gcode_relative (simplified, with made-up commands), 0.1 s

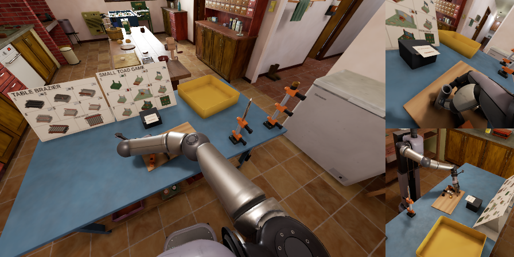R 591 119 73, 41 22 -88, 47 -88 0, 8, tips 13 25 104, 14 54 105, 6 37 57, -8 34 51. Base. Head -15 49. Camera 127 -21 657, 64 -17 -75, -26 -97 0

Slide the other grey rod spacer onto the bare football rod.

G91 G1 X-0.1 Y-3.0 Z9.3 A0.0 B0.0 C0.0 S0.0
M100 (middle) 0.0 0.0 -1.5
M100 (ring) 0.0 0.0 -1.5
